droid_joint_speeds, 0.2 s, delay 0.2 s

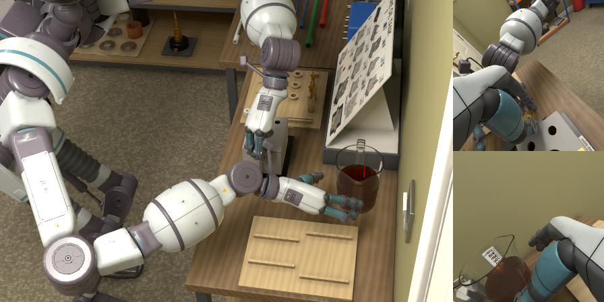R joints 82 56 -58 108 18 -46 129, 879 -229 942, 58 65 -50, 75 -67 0, 116, tips 22 -11 153, 30 126 155, 6 126 154. L joints 127 25 -94 96 115 -55 -34, 672 -138 982, -1 0 -100, 15 99 0, 14, tips 25 -41 153, 35 -76 155, 8 -74 153. Torso joints 379. Base. Camera 934 -1412 2238, -19 69 -70, 98 20 -7

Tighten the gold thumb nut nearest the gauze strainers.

[0.00, 0.00, 0.00, -0.01, 0.00, 0.00, 0.00, 0.02, 0.000, 0.000, 0.000, 0.000, 0.000, 0.000, 0.000, 0.000, 0.000, -0.15, -0.08, 0.18, -0.20, 0.21, -0.36, -0.64, 1.00, 0.000, 0.000, 0.000, 0.000, 0.000, 0.000, 0.000, 0.000, 0.000, 0.000, 0.000, 0.000, 0.00]
